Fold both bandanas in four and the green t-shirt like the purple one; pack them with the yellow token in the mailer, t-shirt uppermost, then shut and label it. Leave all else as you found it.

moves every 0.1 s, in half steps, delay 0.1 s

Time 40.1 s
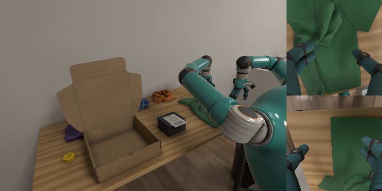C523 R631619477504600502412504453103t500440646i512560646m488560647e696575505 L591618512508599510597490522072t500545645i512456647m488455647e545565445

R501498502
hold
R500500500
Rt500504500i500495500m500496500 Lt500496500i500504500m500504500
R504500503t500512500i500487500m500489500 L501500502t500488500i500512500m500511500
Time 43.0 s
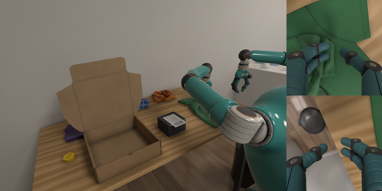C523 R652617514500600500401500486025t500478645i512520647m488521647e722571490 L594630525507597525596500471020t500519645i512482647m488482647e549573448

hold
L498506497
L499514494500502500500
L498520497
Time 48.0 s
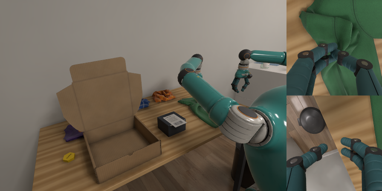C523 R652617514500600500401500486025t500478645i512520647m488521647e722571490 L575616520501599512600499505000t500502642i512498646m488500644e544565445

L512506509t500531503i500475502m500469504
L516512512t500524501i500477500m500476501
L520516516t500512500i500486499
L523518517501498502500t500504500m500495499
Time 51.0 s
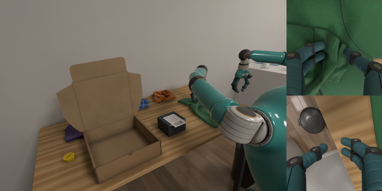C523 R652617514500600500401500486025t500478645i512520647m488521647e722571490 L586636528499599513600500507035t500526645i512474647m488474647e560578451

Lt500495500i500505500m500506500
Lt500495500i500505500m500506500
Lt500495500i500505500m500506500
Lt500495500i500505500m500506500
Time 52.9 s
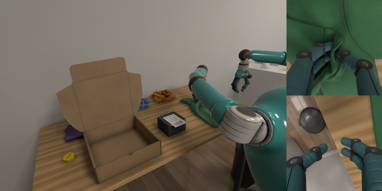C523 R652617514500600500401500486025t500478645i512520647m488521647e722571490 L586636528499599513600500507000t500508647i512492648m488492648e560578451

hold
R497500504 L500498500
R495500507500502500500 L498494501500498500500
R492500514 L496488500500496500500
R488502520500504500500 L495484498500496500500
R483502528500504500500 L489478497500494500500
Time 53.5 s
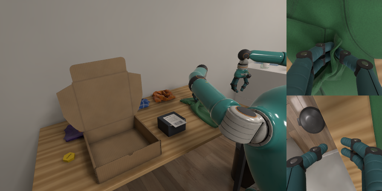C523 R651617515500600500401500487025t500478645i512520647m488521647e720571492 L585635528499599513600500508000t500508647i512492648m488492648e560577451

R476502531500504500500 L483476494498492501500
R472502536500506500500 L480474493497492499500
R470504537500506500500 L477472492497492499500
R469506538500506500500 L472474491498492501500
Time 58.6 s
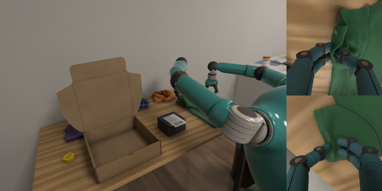C523 R615639543499600500400499506009t500486645i512513646m488514646e681589509 L550620514500600501588500547000t500508647i512492648m488493648e535567441

R496508500t500504500i500495500m500496500
R496508500t500504500i500495500m500496500
R496506500t500504500i500495500m500496500
R496508500t500504500i500495500m500496500
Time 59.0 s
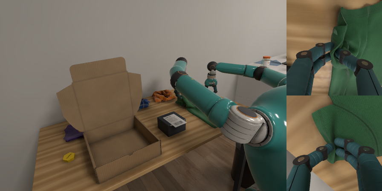C523 R614639543499600500400499506001t500491645i512508647m488509646e680589509 L550620514500600501588500547000t500508647i512492648m488493648e535567441

R498508501t500504500i500495500m500496500
Rt500499500i500494500m500495500
Rm500495500
R500508500t500500499i500498499m500494499
Rt500506498i500495498m500496498
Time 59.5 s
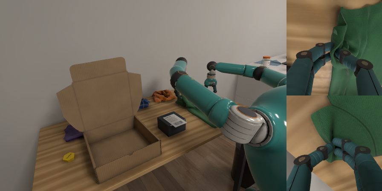C523 R613639543499600500400499505000t500490646i512504648m488506647e679589510 L550620514500600501588500547000t500508647i512492648m488493648e535567441

Rt500517492i500487493m500489494
Rt500526486i500479489m500482490
Rt500528483i500477487m500479488
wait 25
L496502500
L492502498499498498500
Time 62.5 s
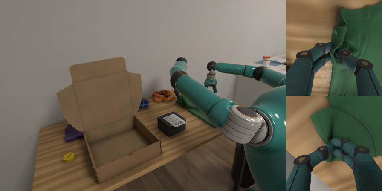C523 R613639543499600500400499506000t500492645i512502647m488504646e679589510 L550620514500600501588500547000t500508647i512492648m488493648e535567441

L485506494501498497500
L480508493503498496500
L476510493502496495500
L474510494502496495500
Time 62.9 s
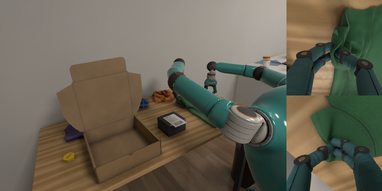C523 R613639543499600500400499506000t500492645i512502646m488504646e679589510 L547621513502600501588498548000t500508647i512493648m488493648e531567440

L475512491502496495500
L475512491502496495500
L475514491502496495500
L477514492502496495500
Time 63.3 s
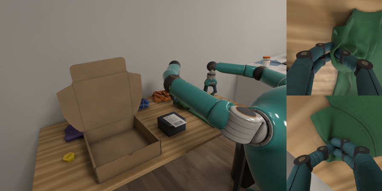C523 R613639543499600500400499506000t500492645i512502646m488504646e679589510 L541623511506600503586494551000t500508647i512493648m488493648e526569437

L475516491
L475516491503498496500
L477516492502498495500
L479518491502496495500
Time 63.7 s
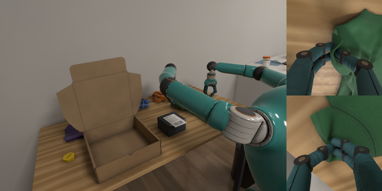C523 R613639543499600500400499506000t500492645i512502646m488504646e679589510 L536627509509600504585490552000t500508647i512493648m488493648e521571433

L480518493503498496500
L483516494503498496500
L486512496
L492508498
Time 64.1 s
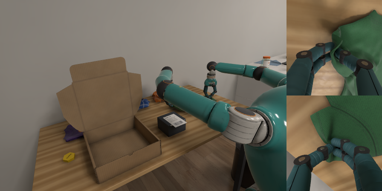C523 R613639543499600500400499506000t500492645i512502646m488504646e679589510 L532630507512599506583487554000t500508647i512493648m488493648e517573430

L495504498
hold
hold
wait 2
L499500503502498499500
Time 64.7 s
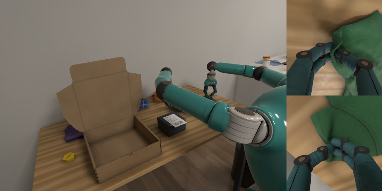C523 R613639543499600500400499506000t500492645i512502646m488504646e679589510 L531631507512599506583487554000t500508647i512493648m488493648e516574430

L498500505
L496502509502498499500
L494502515503498501500
L493502516504496503500
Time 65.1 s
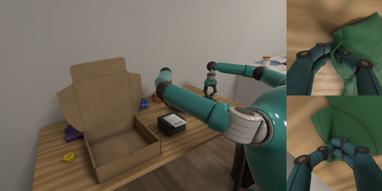C523 R613639543499600500400499506000t500492645i512502646m488504646e679589510 L531631508512599507582486555000t500508647i512493648m488493648e516574430

L494502515504496503500
L494502515503496501500
L493502513503496501500
L493502513504496503500
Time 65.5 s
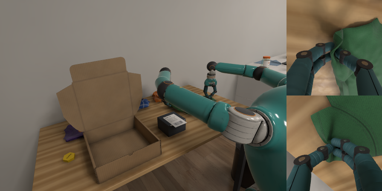C523 R613639543499600500400499506000t500492645i512502646m488504646e679589510 L529631511511599510581485557000t500508647i512493648m488493648e517575431

L493502513
L493500513503498501500
L496500509
hold
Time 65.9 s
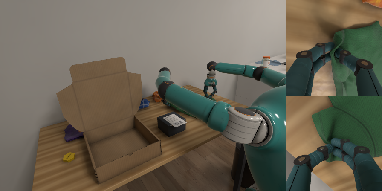C523 R613639543499600500400499506000t500492645i512502646m488504646e679589510 L528631514510599512580485558000t500508647i512493648m488493648e518575432

hold
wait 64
L500498500
L501496502
L504492503501502502500
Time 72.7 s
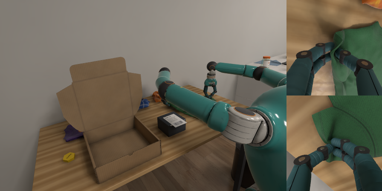C523 R613639543499600500400499506000t500492645i512502646m488504646e679589510 L528631514510599513580485558000t500508647i512493648m488493648e519575433

L508486502500504504500
L511480503498504505500
L515478506498504505500
L518478508498506505500
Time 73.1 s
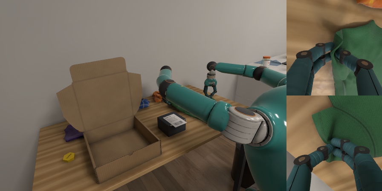C523 R613639543499600500400499506000t500492645i512502646m488504646e679589510 L530628515507599512582487556000t500508647i512493648m488493648e520573433

L522476511499508507500
L526478510499510507500
L526480510499510507500
L530484513499510507500
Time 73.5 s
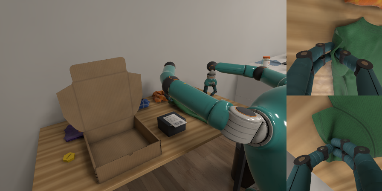C523 R613639543499600500400499506000t500492645i512502646m488504646e679589510 L534623516503599511585491551000t500508647i512493648m488493648e524570436

L534488516499512507500
L540490519499514507500
L540490519500514509500
L540492519500514509500
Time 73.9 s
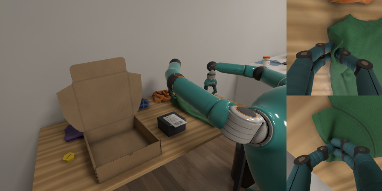C523 R613639543499600500400499506000t500492645i512502646m488504646e679589510 L541620519499599511590496544000t500508647i512492648m488493648e531569440

L538494520499512507500
L540500519498512505500
L539504517500512504500
L541510516502510503500
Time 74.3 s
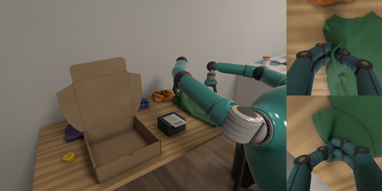C523 R613639543499600500400499506000t500492645i512502646m488504646e679589510 L550619523495599511594501535000t500508647i512492648m488493648e540568444

L541514516502510503500
L538518515502510503500
L534520516504510503500
L525522511503510501500
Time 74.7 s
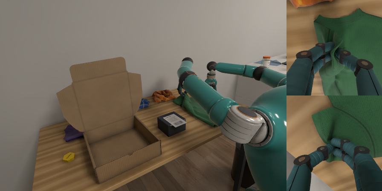C523 R613639543499600500400499506000t500492645i512502646m488504646e679589510 L558622527493599513596504527000t500508647i512492648m488493648e547570447

L516522505501510502500
L504522503501510502500
L496524500500510500500
L490526499499508498500
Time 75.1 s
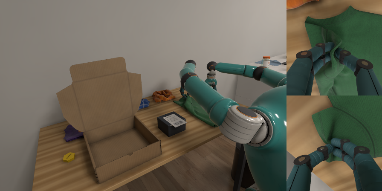C523 R613639543499600500400499506000t500492645i512502646m488504646e679589510 L562626528493599514598504520000t500508646i512492648m488493647e548572448

L489524497502508499500
L489524497502506499500
L487520498
L487516498501500497500
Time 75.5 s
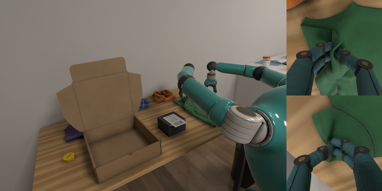C523 R613639543499600500400499506000t500492645i512502646m488504646e679589510 L560632528494599515599504515000t500508646i512492648m488493647e544575447

L489514497
L491512496
L492508498
hold
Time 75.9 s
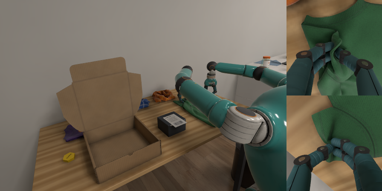C523 R613639543499600500400499506000t500492645i512502646m488504646e679589510 L558635527495599516599503515000t500508646i512492648m488493647e541576446

L497504499
hold
hold
hold
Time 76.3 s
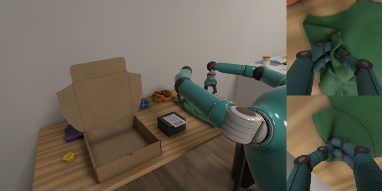C523 R613639543499600500400499506000t500492645i512502646m488504646e679589510 L557635527495599516599503515000t500508646i512492648m488493647e540576446

Lt500473483i500521488m500520489
Lt500491493i500506495m500505495
Lt500512498i500488498m500487499
Lt500520500i500481500m500481500
Lt500522501i500480500m500480501
Lt500512500i500489500m500489500
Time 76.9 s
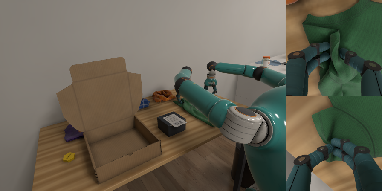C523 R613639543499600500400499506000t500492645i512502646m488504646e679589510 L557635527495599516599503515025t500521645i512480647m488480647e540576446

Lt500504500m500496500
Lt500499500
Lt500499500i500501500m500501500
L501500502t500495499i500504499m500505499
L504502503t500491497i500508498m500508498
L505502502t500492498i500507499
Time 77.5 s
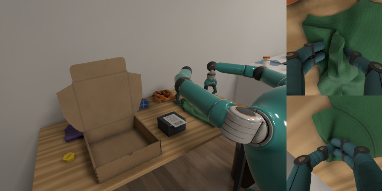C523 R613639543499600500400499506000t500492645i512502646m488504646e679589510 L557635527495599516599503515034t500526645i512475646m488475646e540576446

L505502502499500503500t500496500i500504500m500504500
L505500502t500500501i500501501m500501501
L505500502
L503500501501500502500t500501501
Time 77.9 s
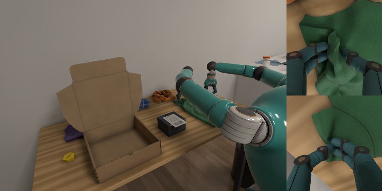C523 R613639543499600500400499506000t500492645i512502646m488504646e679589510 L558635527494599515599504515023t500521644i512480646m488480646e542576446

L503502501
L505502502499500503500
L505502502
L505500502499498503500t500501500
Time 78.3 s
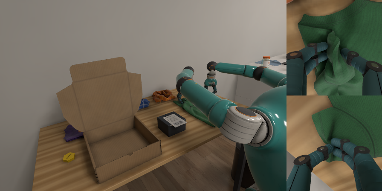C523 R613639543499600500400499506000t500492645i512502646m488504646e679589510 L559636527492599515599505515024t500521645i512480646m488480646e543576447

L505500502
L505502502499500503500
L503502501
hold
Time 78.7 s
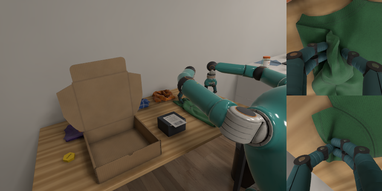C523 R613639543499600500400499506000t500492645i512502646m488504646e679589510 L560636527491598515599507515025t500522645i512480646m488480646e544576447

Li500499501
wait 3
Lt500497500i500503499m500502500
L498498501t500494498i500505498m500504499
L497496499501500497500t500492498i500507498m500506499
L497492499t500495499i500504499m500504499
L496492497500500496500t500499500m500502500e494488497
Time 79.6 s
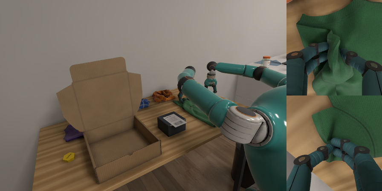C523 R613639543499600500400499506000t500492645i512502646m488504646e679589510 L560635527491598515599506515017t500517643i512483645m488483645e544576447

L498490497499502494500t500501501i500500501
L497488495499502494500t500502501m500499501
L498490492501502493500t500502501i500499501
L499490487501500493500
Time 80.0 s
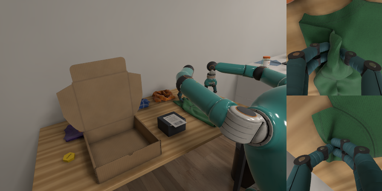C523 R613639543499600500400499506000t500492645i512502646m488504646e679589510 L560633526495599515599503514014t500516644i512484646m488485646e542574446

L501494481500496491500t500501501
L505496476500496491500
L511498475499496494500
L523498485
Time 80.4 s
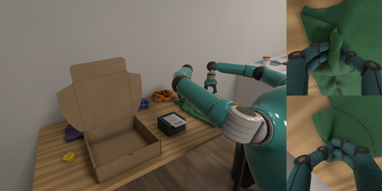C523 R613639543499600500400499506000t500492645i512502646m488504646e679589510 L560631522501599515599497516017t500518645i512484646m488484646e536573443

L533500498499498498500
L538502506
L537504509
L537504509
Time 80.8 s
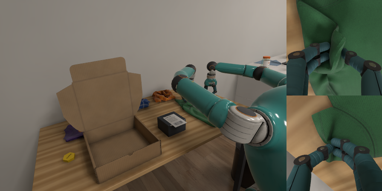C523 R613639543499600500400499506000t500492645i512502646m488504646e679589510 L566631521502599515598495517017t500518645i512484646m488484646e537572444

L537502509
L531496506
L524486498498498501500
L519470494496494500500
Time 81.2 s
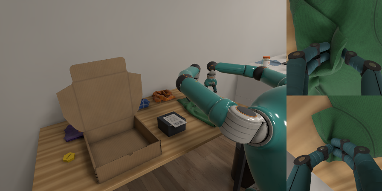C523 R613639543499600500400499506000t500492645i512502646m488504646e679589510 L574632522502599515598495517017t500518645i512484646m488484646e543572446

L517456493494494501500
L518458488494494501500
L524468482494494501500
L532478475494494501500
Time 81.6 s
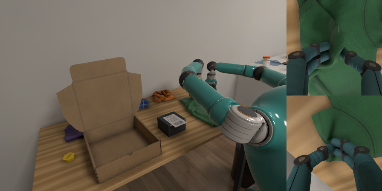C523 R613639543499600500400499506000t500492645i512502646m488504646e679589510 L578624520501599511598497522017t500518645i512484646m488484646e546568446

L540486469494492501500t500504500i500495500m500495500
L545492461495492498500
L531494474
L511498491
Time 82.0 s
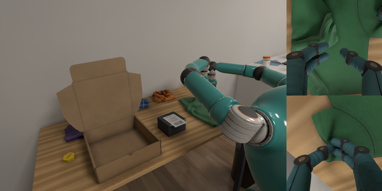C523 R613639543499600500400499506000t500492645i512502646m488504646e679589510 L586620514500600507596498527023t500520645i512481646m488481646e548565446

L500502500498500501500
hold
hold
R500500500
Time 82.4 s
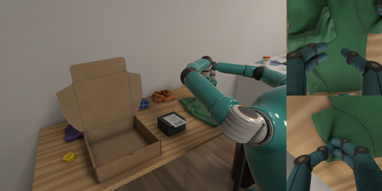C523 R613639543499600500400499506000t500492645i512502646m488504646e679589510 L588620512500600506596498527025t500522645i512479646m488479646e548565446

hold
hold
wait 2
L498500505500502500500t500502500i500499500m500498500
L496502514500504500500
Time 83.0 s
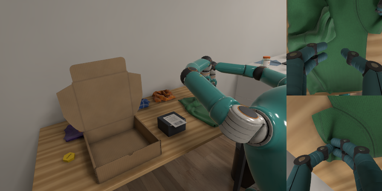C523 R613639543499600500400499506000t500492645i512502646m488504646e679589510 L588620512500600506596498527025t500522645i512479646m488479646e548565446

L494504522498508501500
L492504527499512503500
L493506529501512502500
L494510526501512502500
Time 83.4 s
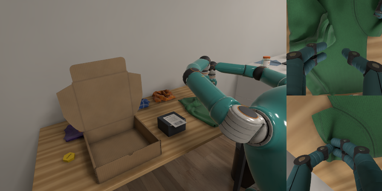C523 R613639543499600500400499506000t500492645i512502646m488504646e679589510 L586620516500600506598499522029t500523645i512478646m488477646e552566448

L495512519498510501500
L495516516498508501500
L496524514
L497532511
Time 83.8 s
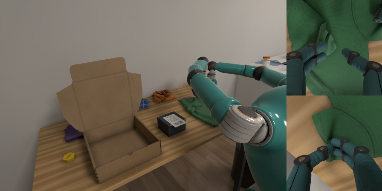C523 R613639543499600500400499506000t500492645i512502646m488504646e679589510 L585623521499600505599500514029t500523645i512478646m488477646e558569449

L499530507
L500522504
hold
L500504500
